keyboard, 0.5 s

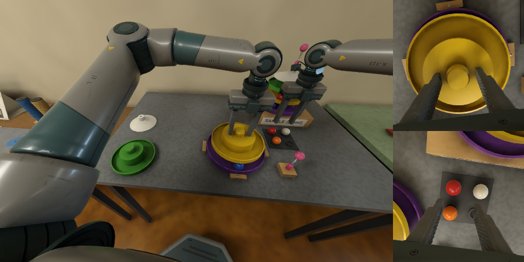R 386 369 449, 1 100 0, 99 -1 -10, 54. L 169 360 368, 0 100 1, 100 0 -10, 62. Camera 1324, 0 69 72, 100 0 0

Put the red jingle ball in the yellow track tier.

R> a4 f9 w10 L> a19 r37 s2
